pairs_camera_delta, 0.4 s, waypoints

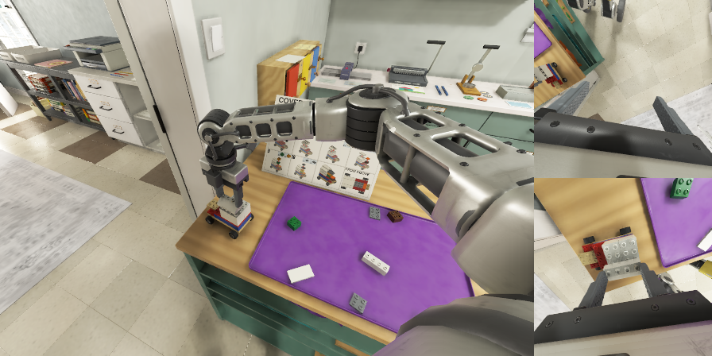R -102 53 564, 0 74 67, 84 36 -41, 56. L -395 42 160, 0 74 67, -91 27 -30, 110. Base. Head -24 42. Camera 560, 0 -74 -67

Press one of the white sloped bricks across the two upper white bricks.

R: position x=+0 y=+2 z=+3 rotation rx=+0.1 ry=-0.2 rz=-0.1 grip=-10 | L: position x=+0 y=+0 z=+0 | base forward=+0 left=+0 turn_left=+0.0
